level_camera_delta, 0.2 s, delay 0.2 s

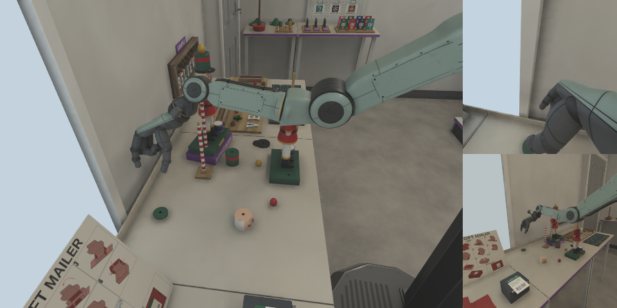R -253 527 650, -13 90 -41, -95 0 31, 43, tips 19 14 149, 19 99 150, 8 52 90, -13 48 80. Base. Camera 739, -2 61 80, 100 3 0

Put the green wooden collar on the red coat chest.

R500525500500500500499t500500500i500500500m500500500r500500500 B500500500
